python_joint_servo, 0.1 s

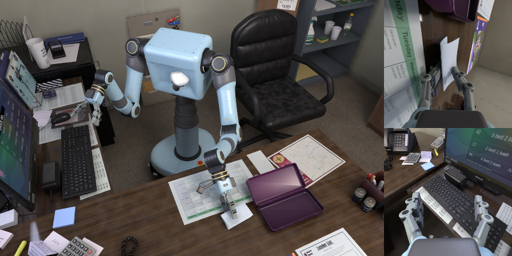R joints 34 -1 137 -1 -101 -1, 564 -240 165, 87 0 -50, 0 -100 1, 104. L joints 40 22 89 -14 -78 129, 670 513 20, 56 57 -60, 42 43 80, 18. Torso joints 248. Camera 1236 616 999, -67 -31 -68, -40 92 -2
right.servo_j([0.599, -0.011, 2.385, -0.011, -1.764, -0.014])
right.gripper.move(0.104)
left.servo_j([0.697, 0.380, 1.552, -0.239, -1.367, 2.250])
left.gripper.move(0.018)
torso.move(0.248)

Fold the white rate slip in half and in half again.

right.servo_j([0.600, -0.010, 2.386, -0.010, -1.765, -0.013])
left.servo_j([0.689, 0.376, 1.594, -0.229, -1.417, 2.242])
